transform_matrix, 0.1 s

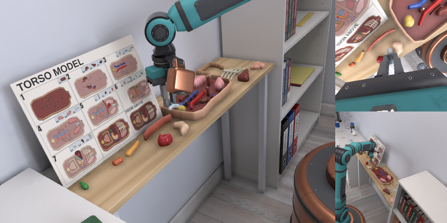R 696 192 857, 1 1 -100, -72 -70 -1, 14. Camera 411 1032 1292, 29 -83 -47, -96 -26 -13
matrix: 0.696 -0.718 0.007 0.696 -0.718 -0.696 0.009 0.192 -0.002 -0.012 -1.000 0.857; gripper: 0.014

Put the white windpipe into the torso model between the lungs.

matrix: 0.494 -0.870 0.002 0.678 -0.870 -0.494 0.000 0.110 0.001 -0.002 -1.000 0.856; gripper: 0.012
